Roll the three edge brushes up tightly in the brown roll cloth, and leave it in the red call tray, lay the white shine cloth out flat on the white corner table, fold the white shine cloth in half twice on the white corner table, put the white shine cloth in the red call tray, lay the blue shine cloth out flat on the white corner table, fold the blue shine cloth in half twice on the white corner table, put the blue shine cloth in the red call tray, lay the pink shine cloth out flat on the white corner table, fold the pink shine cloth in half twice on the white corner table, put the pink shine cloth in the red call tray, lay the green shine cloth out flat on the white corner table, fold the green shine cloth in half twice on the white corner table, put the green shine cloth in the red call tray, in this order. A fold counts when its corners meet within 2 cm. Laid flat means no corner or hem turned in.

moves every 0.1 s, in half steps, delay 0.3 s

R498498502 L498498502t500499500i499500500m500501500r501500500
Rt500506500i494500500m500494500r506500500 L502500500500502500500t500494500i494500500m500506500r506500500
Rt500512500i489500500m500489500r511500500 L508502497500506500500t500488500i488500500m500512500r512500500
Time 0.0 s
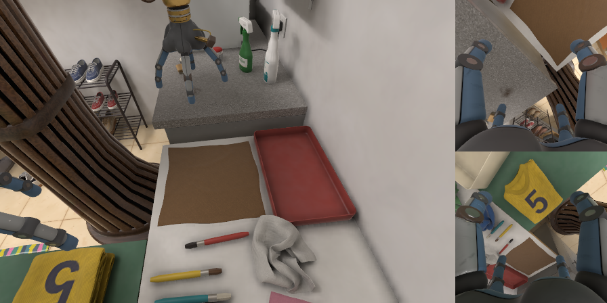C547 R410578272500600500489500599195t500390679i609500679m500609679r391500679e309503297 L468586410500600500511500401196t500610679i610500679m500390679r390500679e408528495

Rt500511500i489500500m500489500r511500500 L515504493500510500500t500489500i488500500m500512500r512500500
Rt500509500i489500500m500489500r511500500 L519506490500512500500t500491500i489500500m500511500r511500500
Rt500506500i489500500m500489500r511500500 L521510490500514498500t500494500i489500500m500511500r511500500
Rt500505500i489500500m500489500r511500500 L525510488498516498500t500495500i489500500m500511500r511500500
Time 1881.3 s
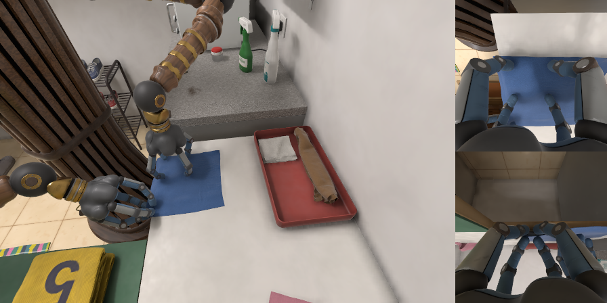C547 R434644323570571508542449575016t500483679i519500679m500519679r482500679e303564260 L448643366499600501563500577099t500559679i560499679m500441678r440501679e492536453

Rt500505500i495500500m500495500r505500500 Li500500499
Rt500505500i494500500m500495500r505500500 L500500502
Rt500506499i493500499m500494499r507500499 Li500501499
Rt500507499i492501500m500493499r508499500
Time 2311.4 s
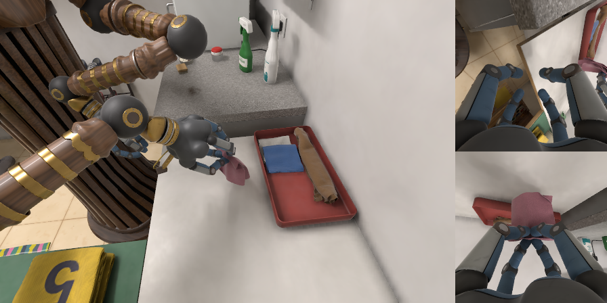C547 R496608347563572530515451586011t500484677i513497675m499514676r488502675e380563252 L419632380564575485568453555054t500537679i537500678m500463679r463500678e471549403

R496496504499504508500 L516496499498502496500t500498500i498500500m500502500r502500500e502462504
R496492504497510516500 L532494495498502494500t500496499i496500499m500505498r504500499e500428504
R498492506495512518500t500506497i492503496m501491495r507498496 L536492495497502492500t500498500i499500500m500502500r501500500e498418502
R498494506495512518500t500505498i494503497m501492496r506498497 L534492495497502492500t500495500i496500500m500505500r504500500e492426501
R498492504495512518500t500507496i491503495m501490494r509498495 L534490495498502494500i497500501m500503501r503500501e490426505
R496492502495512518500t500509495i488503493m502487492r511498493 L534492495498502494500t500495500i496500500m500505500r504500500e488434505
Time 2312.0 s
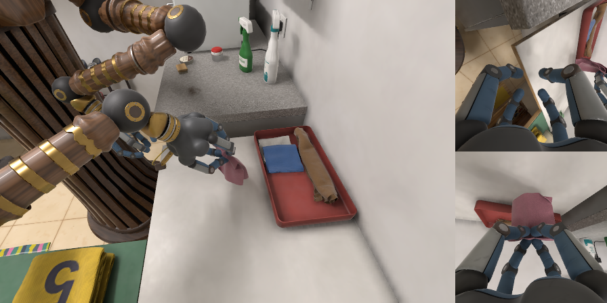C547 R496608347558577526523453585011t500484677i513497675m499514676r488502675e385558253 L424631379567573483567451555049t500534679i535500678m500466678r465500678e471538402

R496492504495512518500t500512493i485503491m502484490r514498491 L534492495497504492500t500497500i496500500m500504500r504500500e495452508
R498492504495512518500t500513493i483503490m502481489r516498490 L534492493497504492500t500497499i495500498m500505498r505500498
R500492504495512518500t500514491i481503487m501479487r519498488 L536492495498502494500t500491496i487500494m500513494r513500494
R498492506495512518500t500515491i480504487m501478486 L536492495498502494500t500496500i497500500m500504500r503500500
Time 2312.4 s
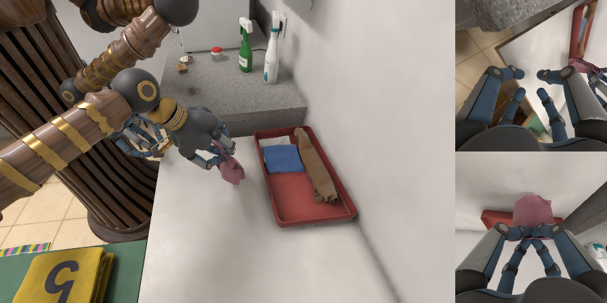C547 R495607347549585519537460584010t500484677i513497675m499514675r489502674e393550256 L432629377570568480566449555040t500529679i531500679m500470679r469500679e468524402

R498494506495512518500t500510494i488504492m501485491r513498493 L534492495497502492500i500500502r500500502
R498494504495512518500t500504498i495504498m501493497r505498498 L534492495495502492500t500500502i502500503m500498503r498500503e507480517
R498494504495512518500 L534492493495504492500t500497501i498500502m500502502r502500502
R498492504495512518500i495504497 L534492493497504492500t500496500i496500500m500504500r504500500
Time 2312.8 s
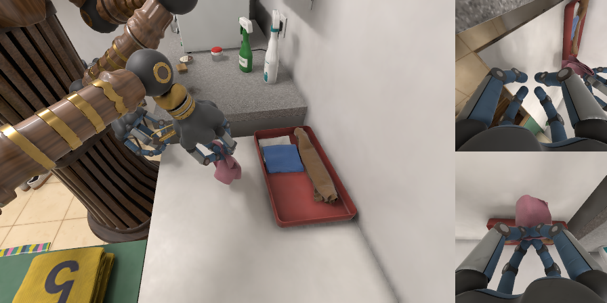C547 R494606348538592512550469581008t500485676i511496675m499513675r489502674e401544261 L440628375573564478564446555026t500523677i524500676m500478677r476500676e470521407

R498492504495512518500t500506497i494504496r506498497 L534494495497502492500i495500500m500504500r505500500
R498494504495512518500i493504496m501491495 L534496493497502492500t500497499i496500498m500505498r504500498
R498494502495512518500 L533496491497502492500t500492496i488500494m500512494r512500494
R498494504496512520500e532480530 L531496491497502492500t500497500i496500500m500503500r504500500e503486510
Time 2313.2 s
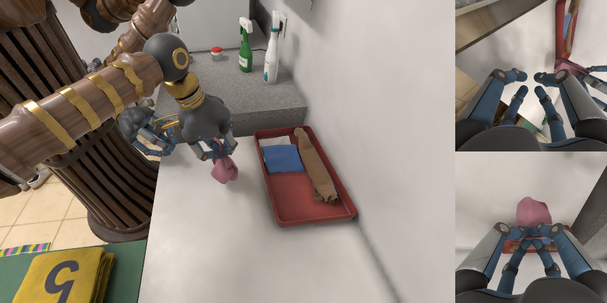C547 R494605347526596506561479577010t500484677i513496676m499514676r488502675e408539266 L448626373576559474562444554022t500520679i523500679m500479679r477500679e471518410

R498494504496512520500 L531496491497504492500i499500502r501500502e507488513
R496494504495510516500r506498497 L532496493497504492500t500501502i501500503m500498503r499500503e516504523
R498494504497506510500 L532496493495502492500t500499499i498500499m500502499r502500499e518506523
L534496493495502492500t500493497i490500495m500510495r510500495e514500519
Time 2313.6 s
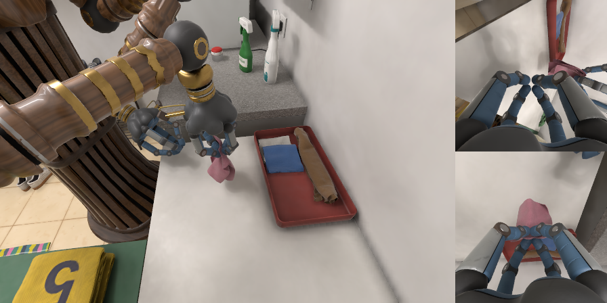C547 R493604348511599502570491571010t500484677i513496676m499514676r489502675e415535271 L456626371579555472560441554010t500515677i515500677m500486677r484500677e472516412

L531494491497504492500t500500501i499500500m500499500r501500500e518508527
L531496491497504492500t500497499i495500498m500505498r505500498e527520536
L534496493498502494500t500502502i503500503m500497503r497500503e520512530
L534496493495502492500t500497501i498500502m500501502r502500502e511500517
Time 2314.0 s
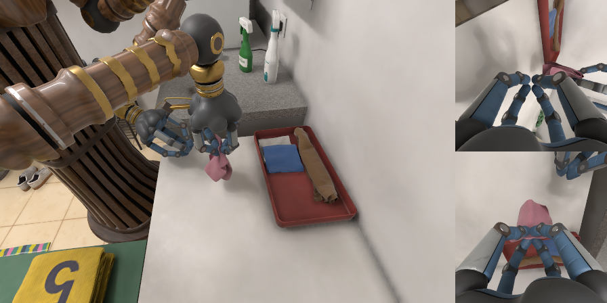C547 R493603348505600500573496568010t500484677i513496676m499514676r489502675e417534273 L464625369581549469558439554005t500513677i513500676m500488676r487500676e475517417

L531496491495504492500m500502502e514512523
L527496492497504492500t500495500i495500500m500505500r505500500e525524536
L518496499t500495500i494500500m500506500r506500500e518520529
L506498502t500494499i493500499m500507499r507500499e507506511
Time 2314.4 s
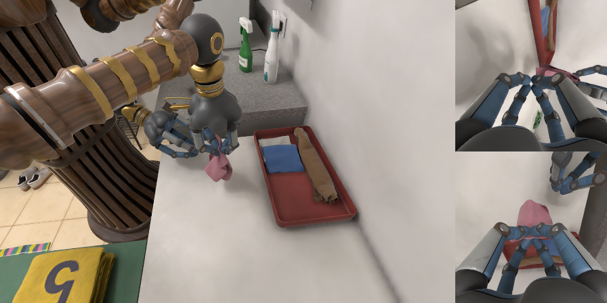C547 R493603348505600500573496568010t500484677i513496676m499514676r489502675e417534273 L471624366583544467555437554007t500513679i514500679m500486679r486500679e479520422

Lt500495497i493500496m500507496r507500496
Lt500493497i490500495m500510495r510500495
Lt500493497
Lt500493497
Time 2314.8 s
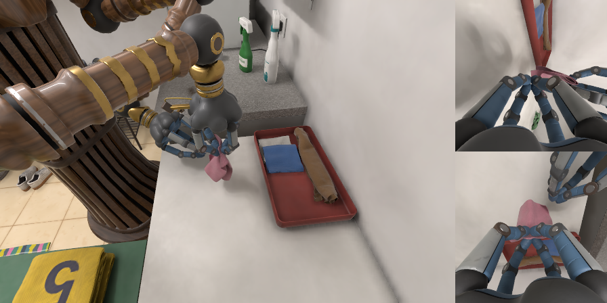C547 R493603348505600500573496568010t500484677i513496676m499514676r489502675e417534273 L475623366584542466554436554003t500511681i512500681m500488681r488500681e481522425

R500500502
Li491500495r509500495
Lt500494496
Lm500509495
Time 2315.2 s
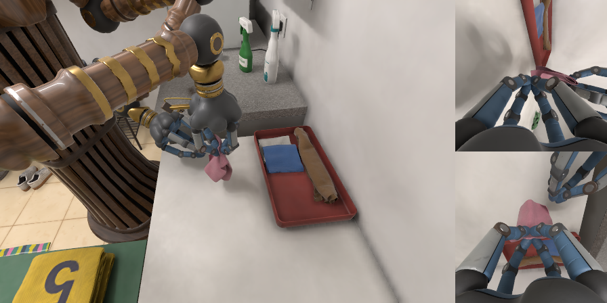C547 R493603348505600500573496568010t500484677i513496676m499514676r489502675e417534273 L475624365584542465554436554002t500510681i511500681m500489681r489500681e481522425

Li492500495r508500495
Lt500495497
Li492499496r508499496
Li492499496m500508496
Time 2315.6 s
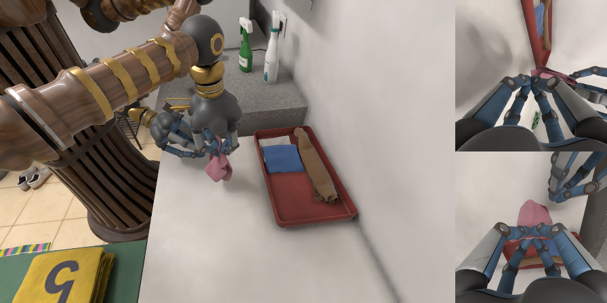C547 R493604348505600500573496568010t500484677i513496676m499514676r489502675e417534273 L475623365584542465554436554002t500510680i511500681m500489681r489500681e481522425

hold
Re504516502 Lr508500496
Re506540500
Re510554503
Re510556505 Lr507500496
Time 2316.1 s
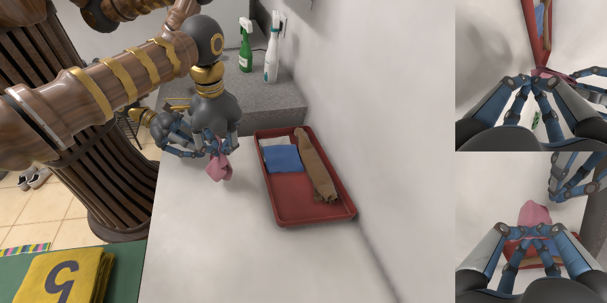C547 R493603348505600500573496568010t500484677i513496676m499514676r489502675e417535273 L475623365584542465554436554002t500510680i512500681m500489681r489500681e481522425

Rt500509495i490504494m501488493r509498495e510560505 Lt500495497i493500496
Rt500507496i492504495m501490495r507498496e509560507 Lm500507496
Rt500508495i490504494m501488493r509498495e509552509 Lr507499496
Rt500510494i487504492m501486492r512498493
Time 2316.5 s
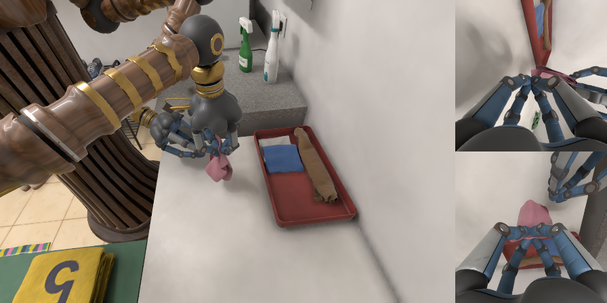C547 R493603348505600500573496568010t500484677i513496676m499514676r489502675e418547273 L475624365584542465554436554002t500510680i512500681m500489681r488500681e481522425

Rt500507497i493504496m501491496r506498497 Lm500507496
Rt500506497 Lt500496497
Lr507500496
Rt500507496r507498497
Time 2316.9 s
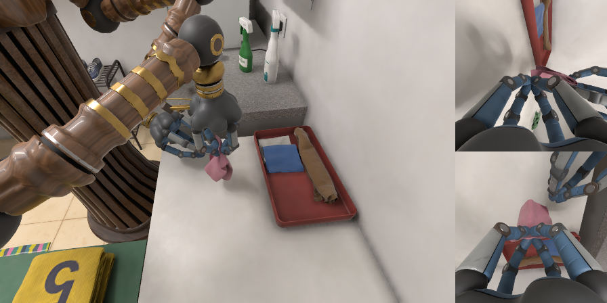C547 R493604348505600500573496568009t500484677i512496675m499513676r489502675e419553274 L475624365584542465554436554002t500510680i512500680m500489680r488500680e481522425

Lr506500496
Ri492504496 Li494500496
L498496500498500498500m500506496
L500492494498500494500
L503486488495502488500
L507482481493502485500i494499497
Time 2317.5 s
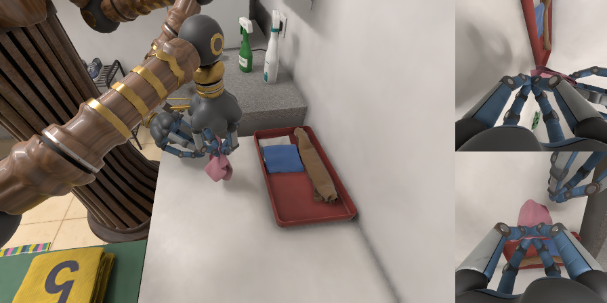C547 R493604348505600500573496568010t500484678i513496676m500514677r489502675e419553274 L474623365584541465554436554002t500511679i512500680m500489680r488500680e481522425

L506480479493502485500
L506480479493502485500
L509480481495502484500t500496498
L509486483495502488500
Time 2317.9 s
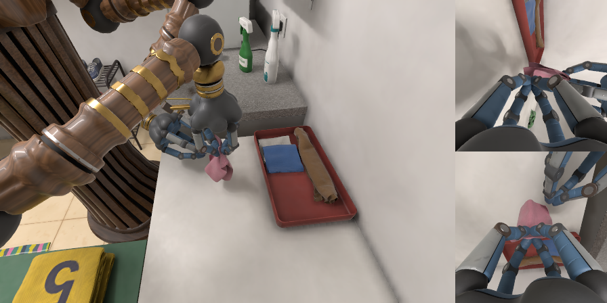C547 R493604348505600500573496568010t500484678i513496676m500514677r489502675e419553274 L476619361587532462548433556002t500511679i512500680m500489680r488500680e479523420

L509492487e491496489
Re502510504 L511498491498500498500i494500497e496494496
L511500491r506499497e500500502
L513504493
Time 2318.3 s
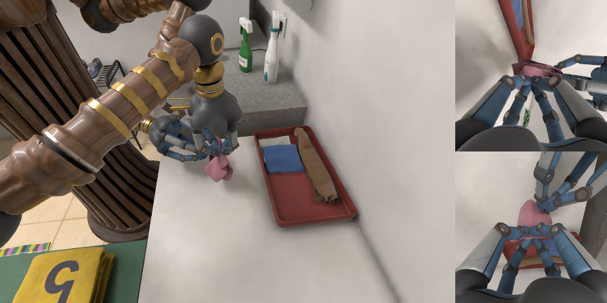C547 R493604348505600500573496568010t500484678i513496676m500514677r489502675e419553274 L478616357589523461544431558003t500511679i512500680m500489680r488500680e477523417

L516506495r506500497
L514506497t500489494i484500491m500516491r516500491e511512515
L512506497t500482489i473500483m500527483r527500483e516518521
L508504499t500478486i468500478m500532478r532500478e514520519
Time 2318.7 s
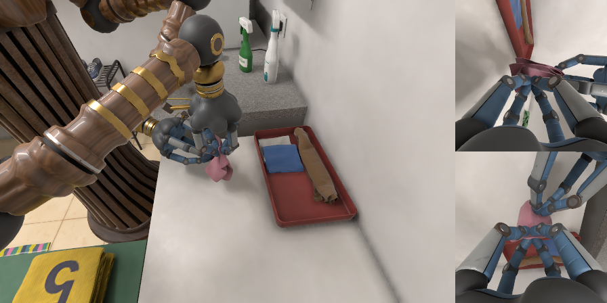C547 R493604348505600500573496568010t500484678i513496676m500514677r489502675e419554274 L482617354589523461543431559003t500511679i512500680m500489680r488500680e477523417

L504502500e511514515
Re500486500 Lt500478487m500531478r531500478e507508509
R498496500e498476496 Li468500478
R498494498e496474494 Lr532500478
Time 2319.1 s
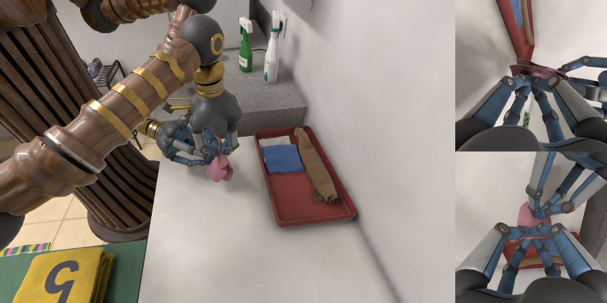C547 R493604348505600500573496568010t500484678i513496676m500514677r489502675e419554274 L484619354589523461543432559000t500509678i510500679m500491679r490500679e480527421

R498492498e498480498 Lm500532478
R498490498 Lt500478486
R498490498
R498490498 Li467501477
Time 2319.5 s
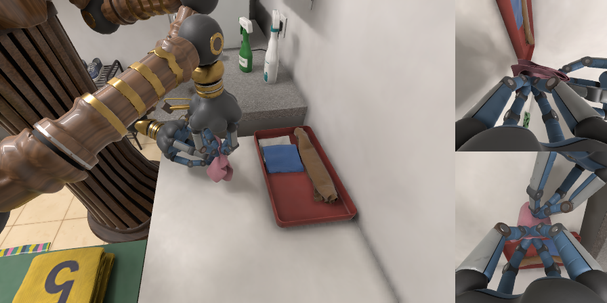C547 R493603347505600500573496568010t500484678i513496676m500514677r489502675e418549273 L484619354589523460543432558000t500508679i510499680m500490679r490499680e480527421

R498488496
R498488496
R496488496
R496488494
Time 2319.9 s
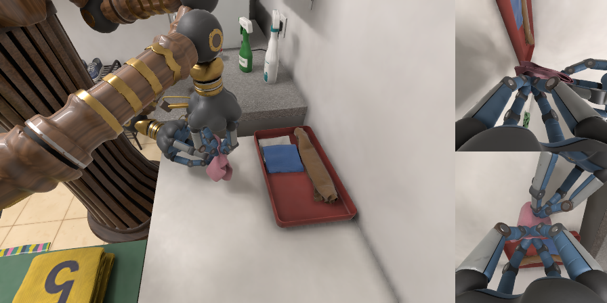C547 R493601346505600500573496568010t500484678i513496676m500514677r489502675e417548273 L484619353589523460543432559000t500508679i510499680m500490680r490499680e480527421

R496486494
R498486494
R498486494
R496488494
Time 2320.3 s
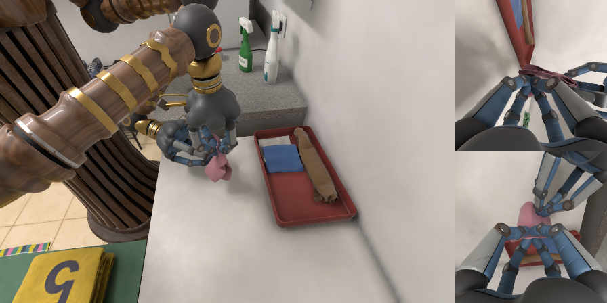C547 R492598344505600500573496568010t500484678i513496676m500514677r489502675e416547272 L484619353589523460543432559000t500508679i510499680m500490680r490499680e480527421

R496488494
R498488496
R498488496
R498488496
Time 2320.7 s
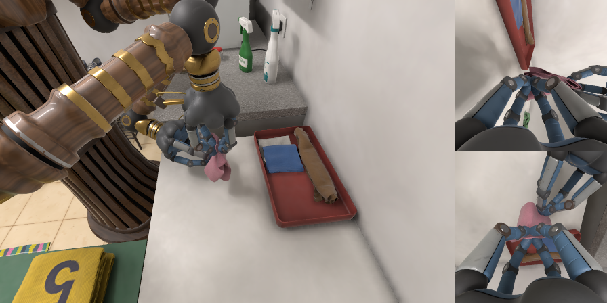C547 R492596342505600500573496568010t500484678i513496676m500514677r489502675e415546271 L484619353589523460543432559000t500508679i510499680m500490680r490499680e480527421

R498490498
R498492498
R498492498
hold
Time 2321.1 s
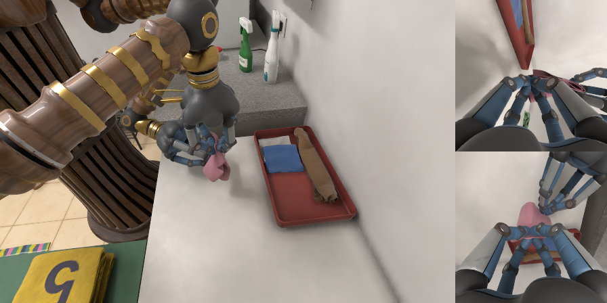C547 R492594341505600500573496568010t500484678i513496676m500514677r489502675e415545270 L484619353589523460543432559000t500508679i510499680m500490680r490499680e480527421

R496496502
R496496502
R498496502
hold
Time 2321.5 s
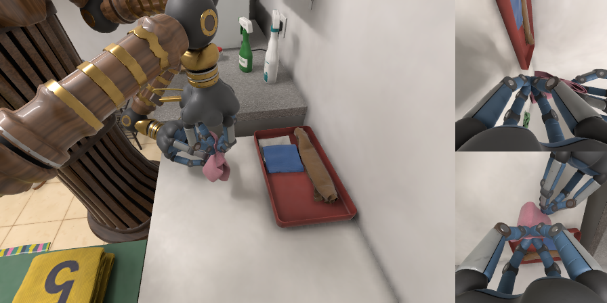C547 R491593340505600500573496568010t500484678i513496676m500514677r489502675e414544270 L484619353589523460543432559000t500508679i510499680m500490680r490499680e480527421

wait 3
L500498502
L502498500
L506498498
R498496502 L506498496
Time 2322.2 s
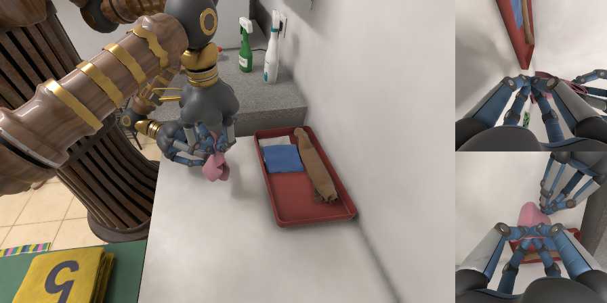C547 R491593340505600500573496568010t500484678i513496676m500514677r489502675e414544270 L484619353589523460543432558000t500508679i510499680m500490680r490499680e480527421

L506498496
R498496502 L506498498
R498496504 L506498500
R498496504 L504498500
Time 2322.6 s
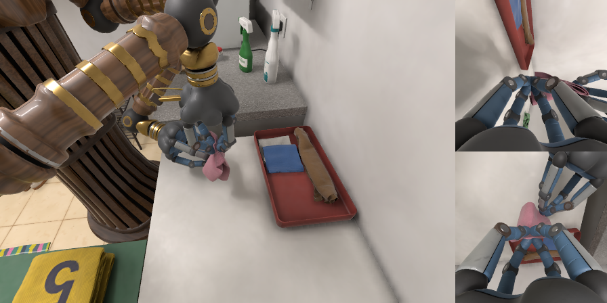C547 R491592340505600500573496568010t500484678i513496676m500514677r489502675e414544270 L486619352589523461543431559000t500508679i510499680m500490680r490499680e480527421

R500494502
Re502494502 L500500502
R498494502 L502500502
R496494502 L502500504
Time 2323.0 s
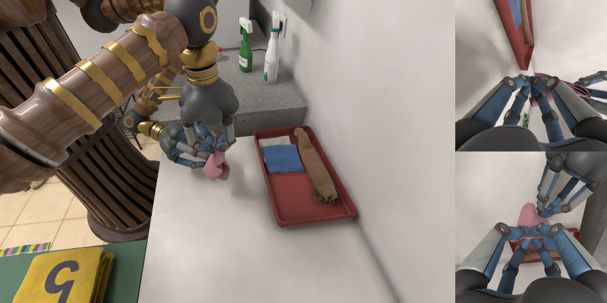C547 R491592340505600500573496568010t500484678i513496676m500514677r489502675e414544270 L487619352589523460543432559000t500508679i510499680m500490680r490499680e481527422

R498494500 L500502504
R498492500 L500502502
R498492498e498486500 L500502502
R498492498e496480498 L500502504
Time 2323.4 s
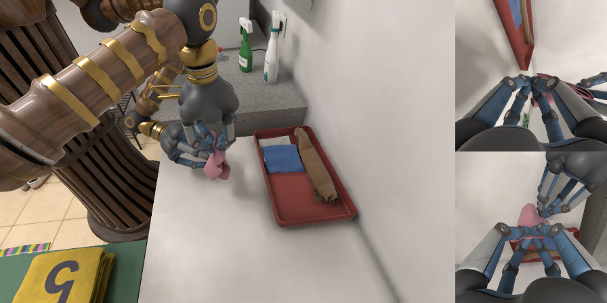C547 R491591340505600500573496568010t500484678i513496676m500514677r489502675e414542270 L487619352589523460543432559000t500508679i510499680m500490680r490499680e481527422

R498492500e496478498 L500502504
R498492500e496472500 L502504502
R498494498 L500506502
R498492500 L500502502
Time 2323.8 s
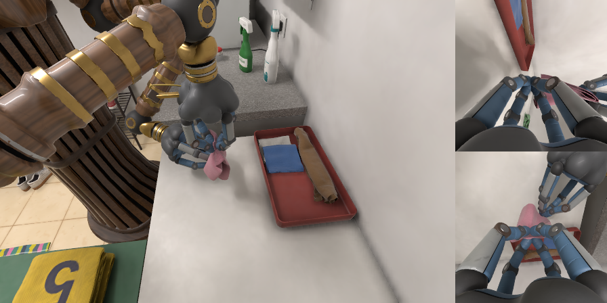C547 R491590339505600500573496568010t500484678i513496676m500514677r489502675e413538269 L488620352589523460543432559000t500508679i510499680m500490680r490499680e481527422

R498494500 L500502502
L500504502
R498496502 L498504502
R498496502
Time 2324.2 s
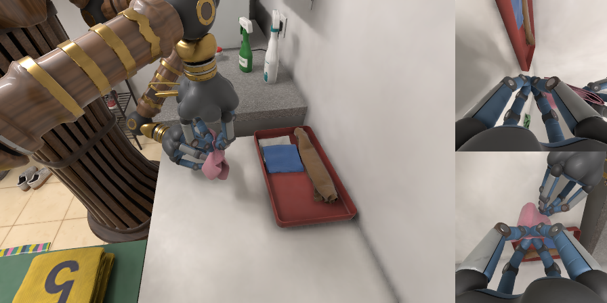C547 R491589338505600500573496568010t500484678i513496676m500514677r489502675e412535269 L488621352589523460543432559000t500508679i510499680m500490680r490499680e481529422

L493502507
L487504509
L479504514
L473504516e497512490
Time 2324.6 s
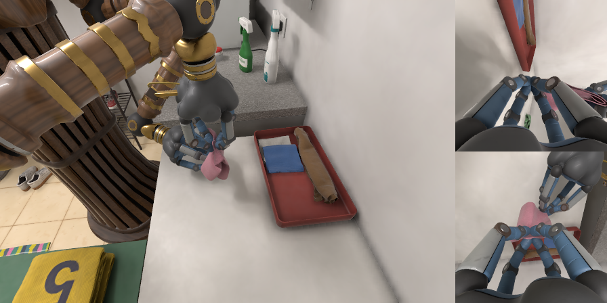C547 R491588338505600500573496568010t500484678i513496676m500514677r489502675e412535269 L488622352589523460544432558000t500508679i510499680m500490680r490499680e481530422

L471504518e497514490
L471504518e497514490
L475504516
L481502512t500484490i476500484m499525484r524500484
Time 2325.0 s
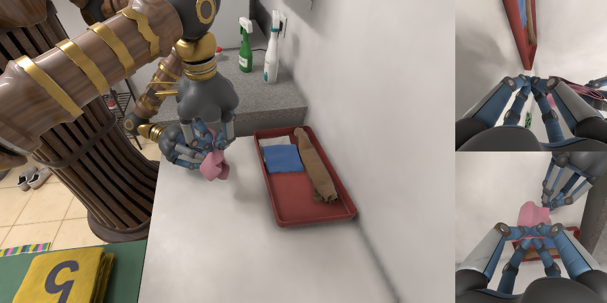C547 R491588338505600500573496568010t500484678i513496676m500514677r489502675e412535269 L482623355589523460544432558000t500508679i510499680m500490680r490499680e481532420

Lt500491494i485500491m499516491r515500491
Lt500497498i494499497m499507497r506499497
Lm500507496
Lt500496497m500507496r507500496
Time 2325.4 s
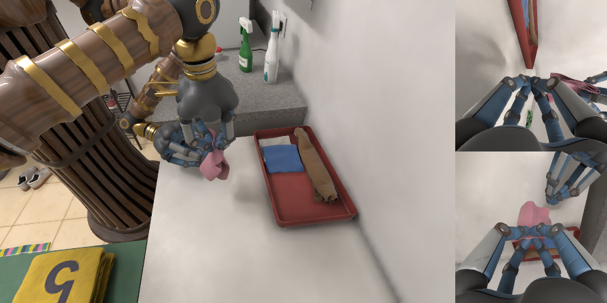C547 R491588338505600500573496568010t500484678i513496676m500514677r489502675e412535269 L479624357589523460544432558000t500509679i510499680m500490680r489499680e480534418

R500498504 L494498504i493499496r507500496
R509502507500494494500 L483500509502500504500t500496497
R517506511501488490500 L471500514503498508500m500507496
R519506513501486488500 L467500519503496510500t500498498i496499497m500504497r504500497
R519506513501484486500 L467500519505496510500t500501499i500499498m500500498r500500498
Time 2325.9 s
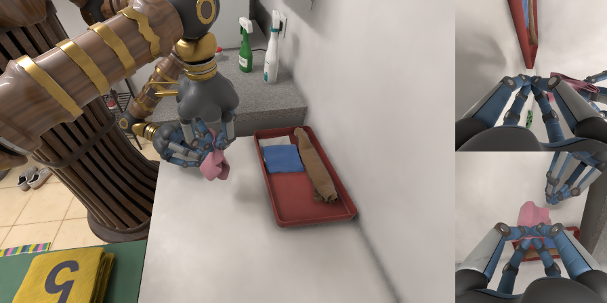C547 R492589339507600500572495570010t500484678i513496676m500514677r489502675e412536269 L477624358589524461544432558002t500510679i511499680m500489680r488500680e480534418

R519506513503484486500 L467498517505498510500t500507500i506499499m500494499r494500499e500500502
R519506513503484488500 L465500519503498510500t500504500i504499499m500496499r496500499e500500500
R519506513501484488500 L465500517503496510500t500507500i507499500m500493500r493500500
R521508512501486486500 L465500519503496510500t500504500i505500500r496500500
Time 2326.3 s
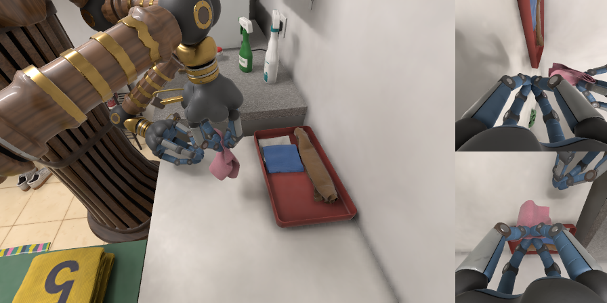C547 R497591341516599503562488577010t500484678i513496676m500514677r489502676e412539268 L470625361587532463548433557006t500513679i513499679m500487679r487500679e481536419

R521508512503486486500 L467500519503496510500t500504500i505501500m500495500r496500500
R519506513503484488500 L467502519505498510500t500503500i504501500m500496500r496500500
R519506513503484488500 L467502517505498510500
R521506510501486486500 L465500517503496510500t500503500i503500500m500497500r496500500e500508498
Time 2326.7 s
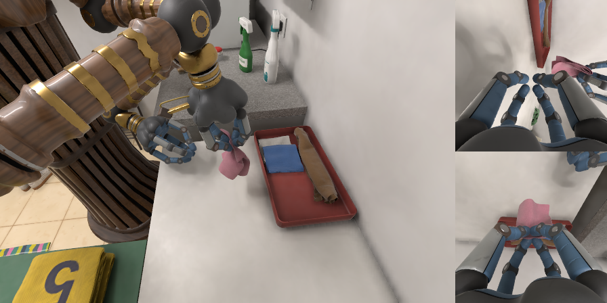C547 R502593343525597507551481584010t500484678i513496676m499514677r489502676e411543268 L462625365585540466552436557019t500519679i520499679m500481679r481500679e481538419

R521508510501486486500 L465500517503496510500r498500500e495502492
R519508513503486488500 L467500517503496510500t500503500i503500500m500497500r497500500e495498492
R521506514505484488500t500508496i491504495m501489494r509498495 L467500517505496510500e497492492
R523506516507482487500i492504496m501490495r507498496 L465502519505498510500t500503500i503501500m500497500r497500500e491482485
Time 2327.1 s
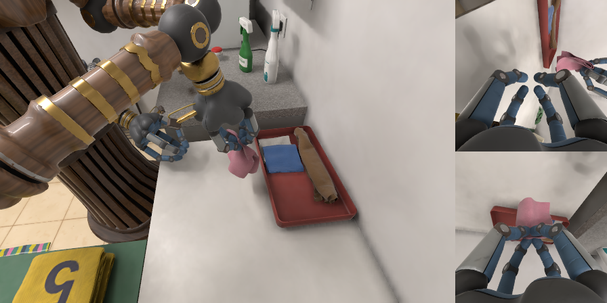C547 R507594345532594512539476589010t500484678i513496676m499514677r489502676e411548267 L455626368583547469556439556026t500523679i523499679m500477679r477500679e481540418

R521508516507482489500 L463502515503498510500e484470475
R523506516507482489500t500509495i489503494m501487493r511498494 L463502513503496510500t500503500i503501500m500497500r497500500e480470472
R524506518507482487500t500507496i492503495m501490494r508497496 L463502513505496510500e478470472
R524508518509484487500t500508496i490503494m501488493r509497495 L463504513505496510500t500503500i503500500m500497500r497500500e480470474
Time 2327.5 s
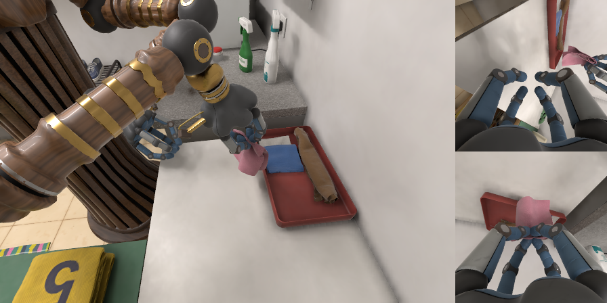C547 R513596349538590520525469592010t500485678i513497676m499514677r488503676e410554267 L447627372579554472559441555032t500526679i526500679m500474679r474500679e478537413

R523508516509484489500t500510495i488503493m501485492r512498493 L463504513503496510500t500503500m500497500e476466472
R523508516507482489500t500512494i485503491m501483490r515498491 L463504511503496512500t500503500i503500500m500497500r497500500e472464474
R522508518507482487500t500507496i492503495m501490494r508497495 L463504511505498512500t500503500i503500500m500497500r497500500e474462478
R524506518507482487500 L463504513505498510500t500503500i503500500m500497500r497500500e476466478
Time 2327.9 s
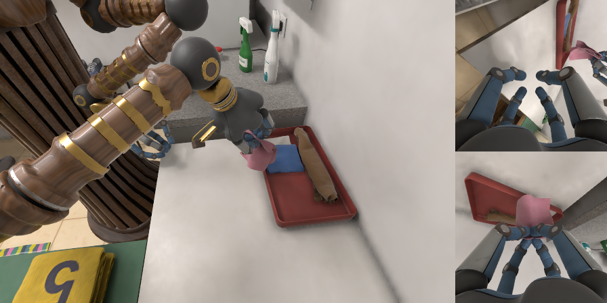C547 R519598352541585531510462592009t500485678i512497676m499514677r488503676e410561267 L439628374576560476562444556038t500529679i529500679m500471679r471500679e472531405

R524506518507482487500t500508496i490503495m501488493r510497495 L463504513505496510500t500503500i503500500m500497500r497500500e483482483
R523508516509482489500t500507496i492503495m501489494r509497495 L463504513505496512500t500503500i503500500m500497500r497500500
R523508516509482489500t500508496i490503495m501488494r511497495 L465504513505496510500i503500500m500497500r497500500
R524506518507484489500t500507496i492503495m502489494r509497495 L465504513503498510500t500503500i503500500m500497500r497500500e498510496
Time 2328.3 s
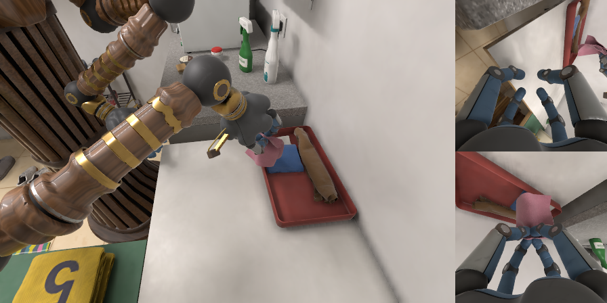C547 R524600356543580542493457590009t500485678i512497676m499514677r488503676e410567269 L431629377572566479565447555045t500533679i532500679m500468679r468500679e465525399

R519506517507484491500 L463504513503498510500i503500500m500497500r497500500e487490489
R517504515507484493500 L465504513503496510500e477472484
R513502515509484493500 L478502506502498506500e487478493
R513502515510484495500 L492500503e502492504
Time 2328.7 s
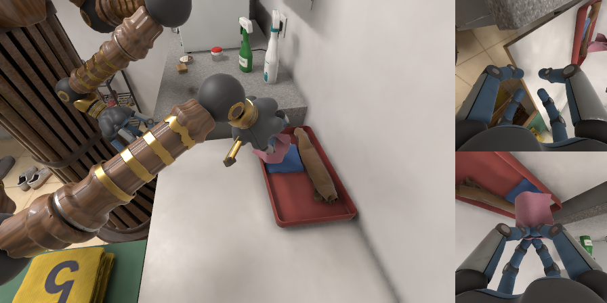C547 R530602360542574552478452585009t500485678i512497676m499514677r488503676e412574272 L423631379567572482567451555052t500536678i535500679m500465679r465500679e463526397

R515506515508484495500 Le507496507
R517504517508484495500
R515502517508484495500
R515502515508484495500
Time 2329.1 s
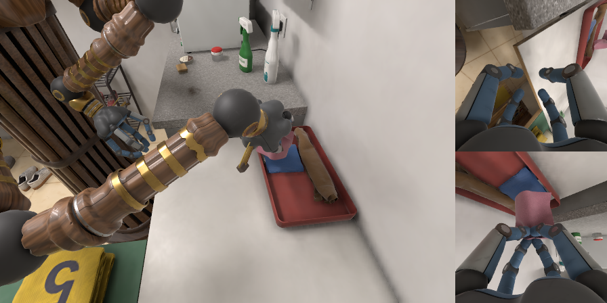C547 R533603363537569562466448578009t500485678i512497676m499514677r488503676e415579276 L420631380565574483568452555053t500536679i536500679m500464679r464500679e461523395

R515502515508484495500
R515504515508484495500
R515504515508484495500
R515504515508484495500e526502530
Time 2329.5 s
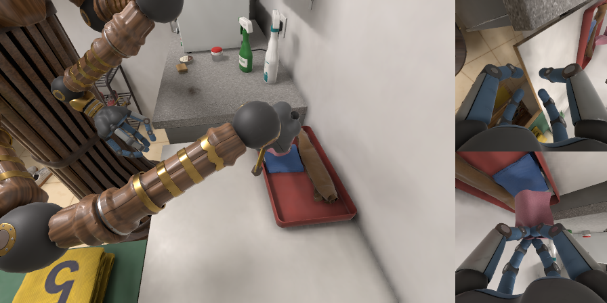C547 R536603366531564571454444570009t500485678i512497676m499514677r488503676e419582282 L420631380565574484568452555053t500536679i536500679m500463679r464500679e461523395

R515502517508484495500
R515502515508484495500
R511504511508484495500
R509504507506484498500
